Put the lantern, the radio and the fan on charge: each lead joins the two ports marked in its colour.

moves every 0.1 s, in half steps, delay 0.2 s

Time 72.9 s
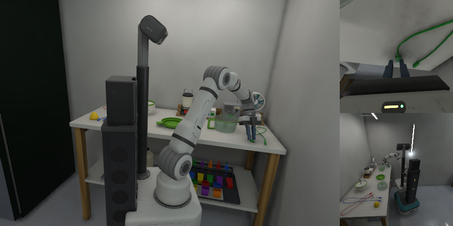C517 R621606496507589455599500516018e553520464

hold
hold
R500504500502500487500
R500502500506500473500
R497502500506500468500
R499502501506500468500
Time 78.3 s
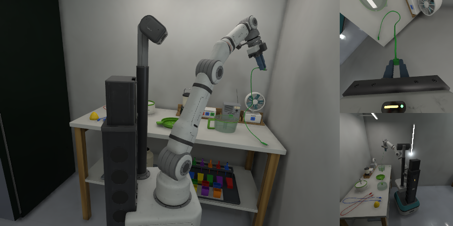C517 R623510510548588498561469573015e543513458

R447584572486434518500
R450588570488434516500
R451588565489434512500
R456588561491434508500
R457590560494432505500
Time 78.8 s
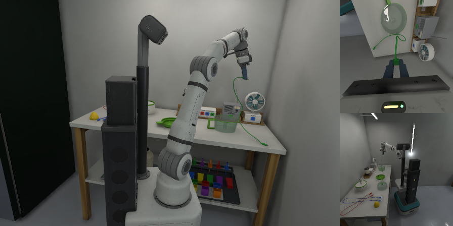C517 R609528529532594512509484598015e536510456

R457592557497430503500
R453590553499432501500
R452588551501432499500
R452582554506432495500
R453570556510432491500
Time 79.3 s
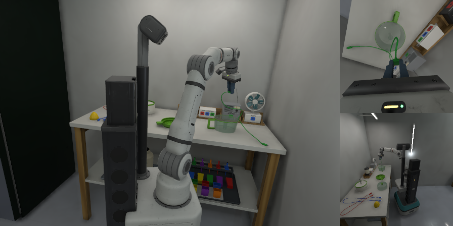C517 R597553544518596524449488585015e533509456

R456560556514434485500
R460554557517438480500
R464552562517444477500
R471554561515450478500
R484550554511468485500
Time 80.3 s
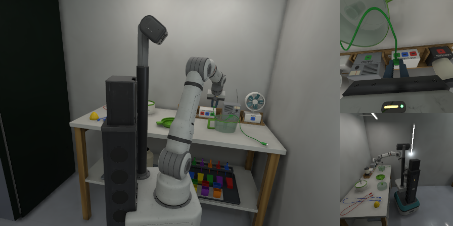C517 R582581571510586550402500520015e532512462

hold
hold
R500500500
hold
R500500500500498500500
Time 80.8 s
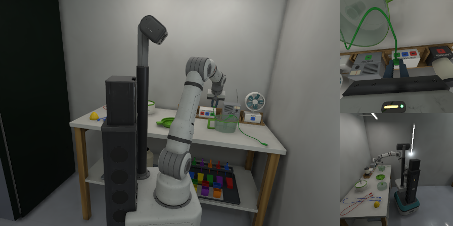C517 R582581571510586550402499520015e532512462

hold
hold
hold
R501526507
R501552513
R502564517
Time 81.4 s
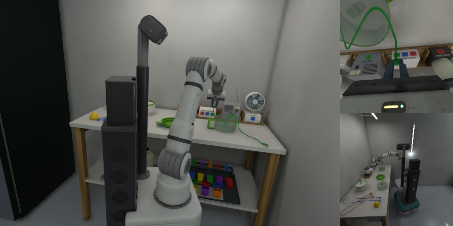C517 R583581571509586550402500519015e532512463

R502560514501500499500
R502546517
R503532519
R503518519
R502512517
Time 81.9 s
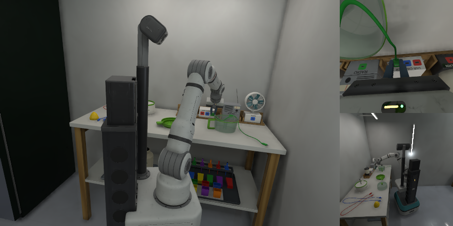C517 R583595575510586550402500519015e535515469

R502506514
R502504511
R502504511
R501500513
hold
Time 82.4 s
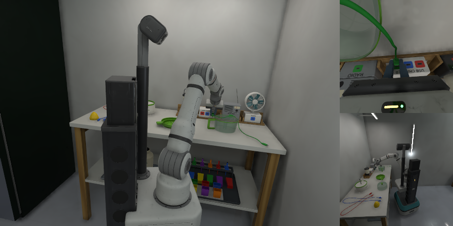C517 R584599579510586550402500519015e537518473

hold
hold
R502500511504500499500
R503500516
R505500520
R504500523
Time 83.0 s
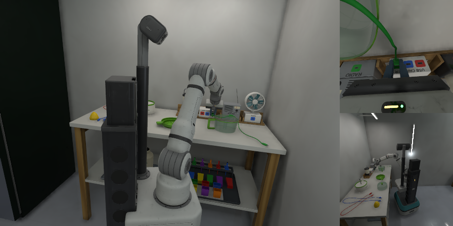C517 R584599581510586550402500519015e537519474

R504500523
hold
hold
R505500517
R503500519
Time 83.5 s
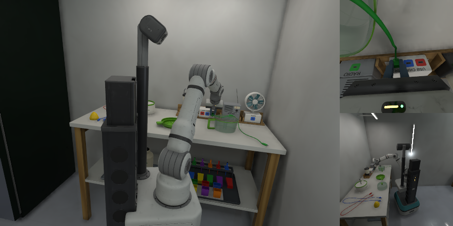C517 R584599582510586550402500519015e537520475

R505500520
R505500520507500499500
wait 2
R504500510503500497500
R501498501501500499500
R501498499
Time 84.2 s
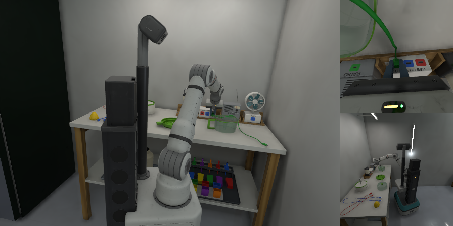C517 R584599582509586550402500519015e538520475

hold
hold
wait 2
R501498499500502500512
hold
hold
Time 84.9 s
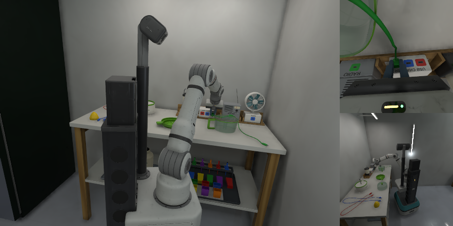C517 R584599582509586550402500519015e537519475

R500500500
hold
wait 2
R501470486499504501492
R506440468496510504500
R524432443491528511500
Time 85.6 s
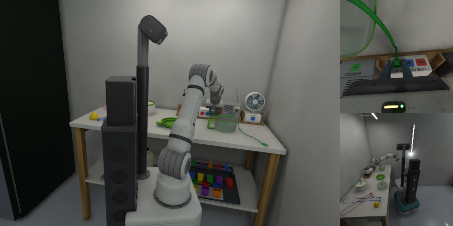C517 R585599582510586550402500520027e537519475

R542448427486546518500
R551460416485556519500
R553468415484560518500
R554480416484564515500
R555490418484564512500
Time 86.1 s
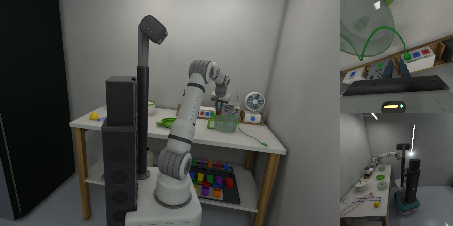C517 R592585566514591539413492549019e536514466

R554496419484564509500
R554500419485564508500
R551502419487566504500
R551502419487566501500
R547500420487564498500
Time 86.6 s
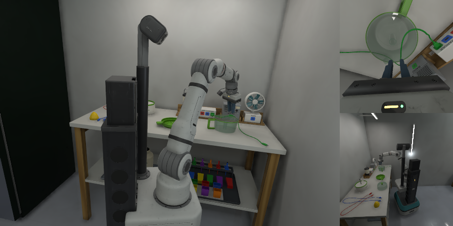C517 R605582546519596518451493587019e539513462

R545498419488564495500
R544498417489566494500
R544504420489566491500
R544510423489564488500
R541516423489564485500
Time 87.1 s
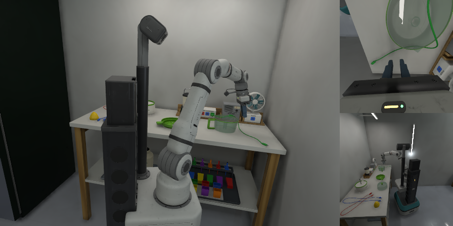C517 R618582522524597492516504599019e542513459

R542524422491564484500
R544532423491562481500
R541538426490560480500
R536544430490554480500
R528548448494536484500
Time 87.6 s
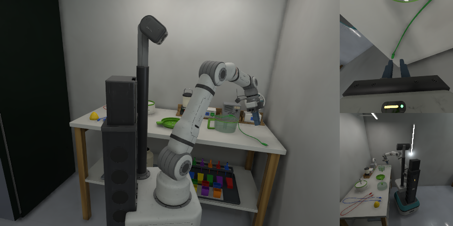C517 R630587500525592468570506571019e548515458

R517544468496518490500
R506528486
R502510496
R500498500500500500500
R499498501
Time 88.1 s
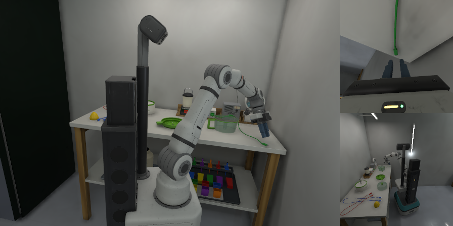C517 R636598488524587456588500548019e553518459

hold
hold
hold
R500518500
R500534500
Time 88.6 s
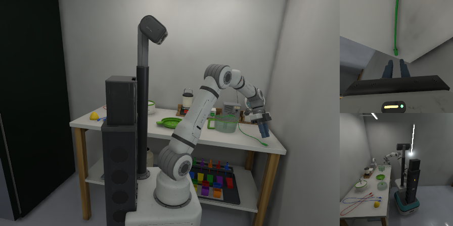C517 R636598488524587456588500548019e553518459

R500534500
R500524500
R499520499
R500518500
R500512500
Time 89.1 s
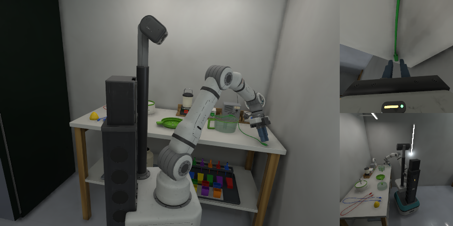C517 R636604488524587456588500548019e555519461

hold
hold
R500498500500500500497
R500498500500500500496
hold
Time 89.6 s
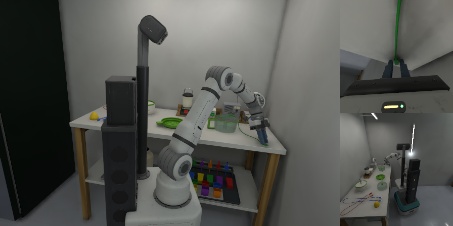C517 R636607488524587456588500548019e555520461

R500500500500500500497
hold
R500500500500500500497
hold
hold
R500500500500500500496
R500500500500500500509
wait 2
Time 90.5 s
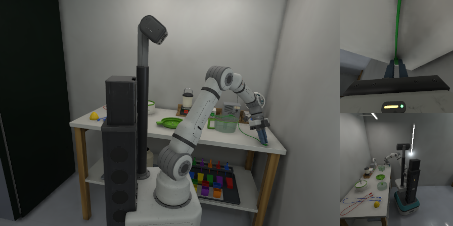C517 R636607488524587456588500548012e555520461

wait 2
R500502500
R500506500
R500508500
R499510501
hold
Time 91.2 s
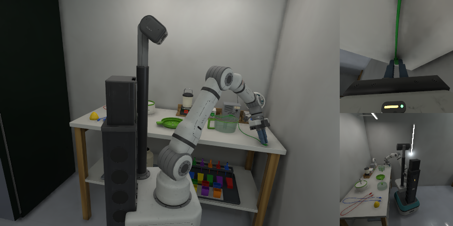C517 R636607488524586456588500548013e555520461

R500506500
hold
hold
R500502500500500500490
R500498500
R499486499
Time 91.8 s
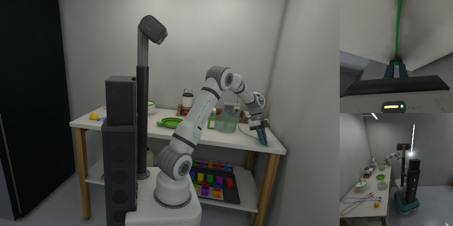C517 R636608489524586456588500548012e556520461

R500470500501498501500
R500442508503494503500
R500416521502486509500
R495396539503470516500
R493388555507456520500
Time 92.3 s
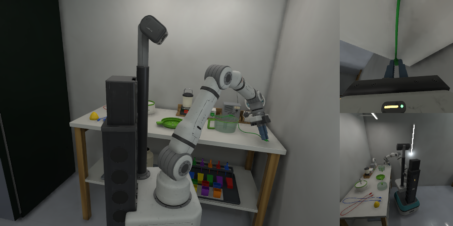C517 R636599490524587458586501551012e554518460

R485388562509448522500
R480398561509444522500
R477420561510438520500
R475444562512434519500
R477464564513434515500
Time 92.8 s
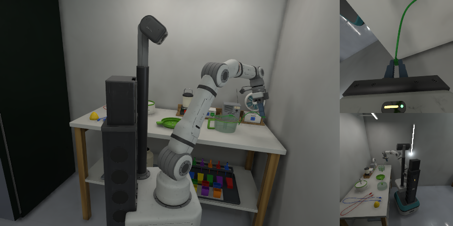C517 R633571505522594475554510583012e550516459

R478476565512434511500
R477486567512432508500
R478494568514432506500
R478496568514434504500
R477498570516434499500
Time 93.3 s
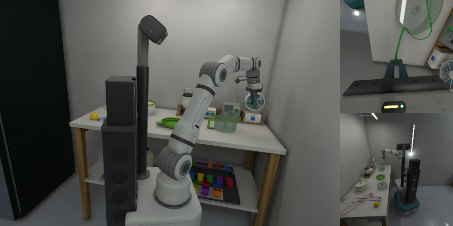C517 R626563523519598499494502600012e548516460

R475500571516432497500
R477504570516432494500
R478514571518434490500
R475522571519436488500
R475536571518436484500
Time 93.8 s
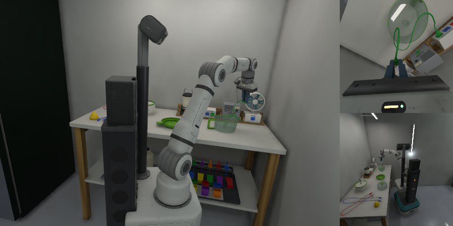C517 R621563542514596524436491576012e547516462

R478548571519438480500
R481560571518444478500
R485564567517452480500
R494560559509470486500
R502544544505488493500
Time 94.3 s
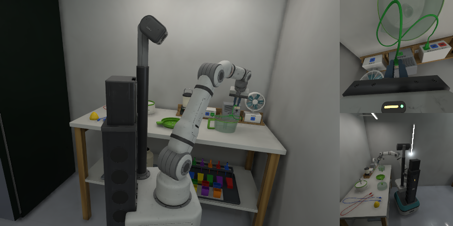C517 R615576561510588546404496529012e547517465

R501524526503496497500
hold
R499500499
hold
hold
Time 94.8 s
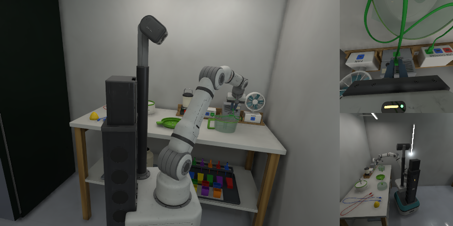C517 R615584569510586550402500519012e549521470

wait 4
R500534497
R500566494
R501568501
R502546511
R502528517
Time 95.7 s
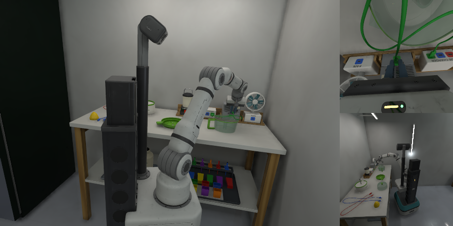C517 R615591569510586550402500519012e550521470

R502516517
R502506514
R502504511
R504502513
R502500511
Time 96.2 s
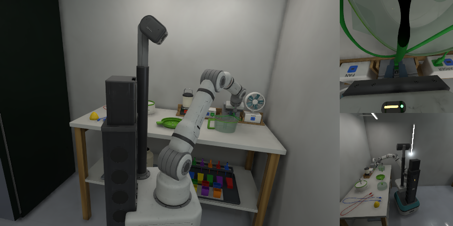C517 R615598572510586550402500519012e552525474

R502500509
hold
hold
R502500509503500500500
R503500516504500499500
R503500519
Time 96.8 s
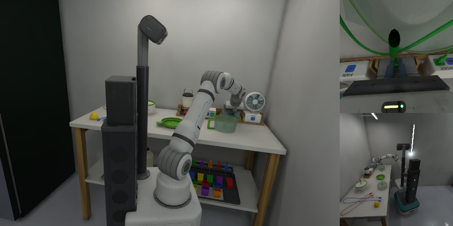C517 R616599574510586550402500519012e552526476

R503500516
R503500516
hold
hold
hold
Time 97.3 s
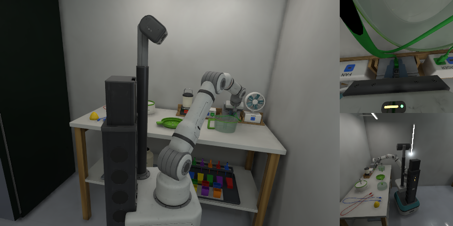C517 R616599575509586549402500519012e553527477

hold
R503500519
R505500520
hold
hold
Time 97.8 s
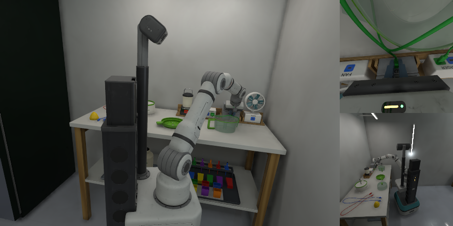C517 R616599575509587549402500519012e553527477

R502500511
R501498501503500497500
R500498500501500499500
R500498497
hold
hold
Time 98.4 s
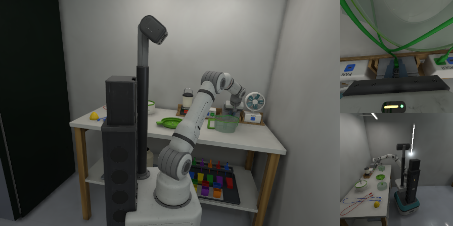C517 R616599575510586549402500519012e553526476

hold
R501498504
R502498509
hold
hold
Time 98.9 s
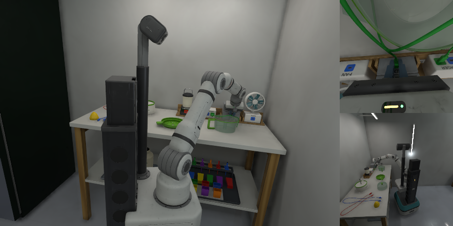C517 R616599575510586549402500519012e553527476

R501498504503500500516
R501498501
hold
R500498500501500499500
R500500500
hold
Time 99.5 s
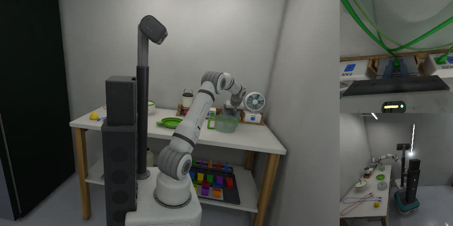C517 R616598575509586550402500519022e553527476

hold
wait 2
R499480493
R498460486
R497454484
R498466489
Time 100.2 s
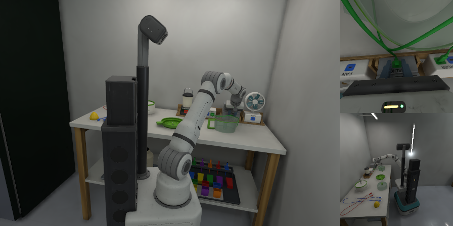C517 R616597575510586550402500519028e553526476

R499482493
R500494497
hold
hold
R500498500
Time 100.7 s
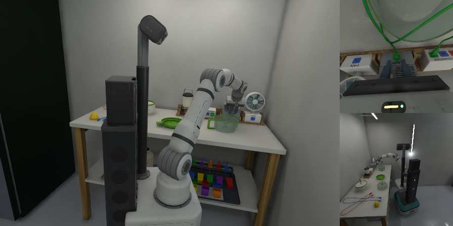C517 R616590572510586550402500519028e551523473

R500490500e500492500
R500476500e500478500
R499462499e499464499
R499450499e499458499
R500450500e499458499
R500454500e500458500
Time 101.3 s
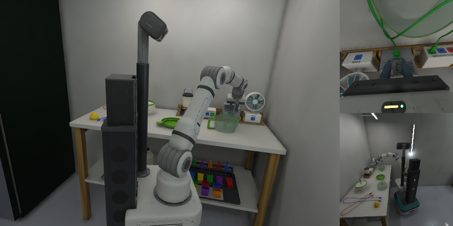C517 R616585572510586550402500519028e551519473

R500460500e500458500
R500460500e500458500
R500458500e500458500
R500460500e500458500
R500470500e501460501
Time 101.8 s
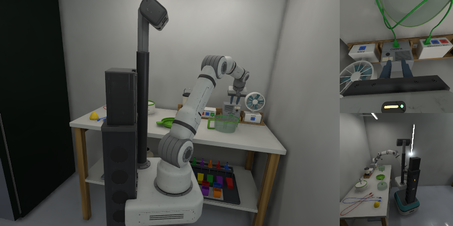C517 R616572572510586550402500519028e551508473

R500486500e501474501
hold
hold
hold
hold
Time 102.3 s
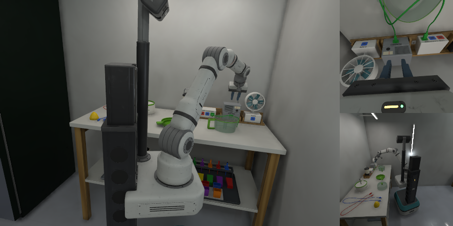C517 R616566572510586550402500519028e551500473

R482498492494484497500
R464498481489468494500
R450498472488454492500
R444500467486444491500
R439500466485440492500
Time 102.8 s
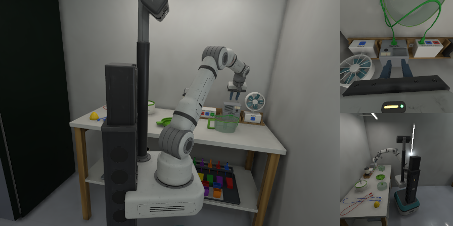C517 R612566570506588547400503508028e550499472

R437498466486440494500
R439500466489442497500
R446498470492446497500
R459498475494456497500
R470498481497468500500
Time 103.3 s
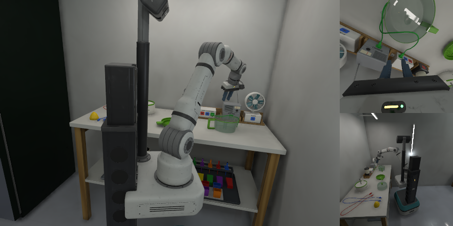C517 R596566561489593535411507455028e546495469

R485498489499484501500
hold
hold
hold
B499500502
B496500510
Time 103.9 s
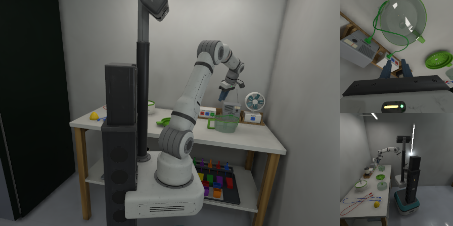C517 R589566557482594529425506434028e544494468

B492500522
R496498501 B487500537
B483500551
R497500503 B480500565
B477500578
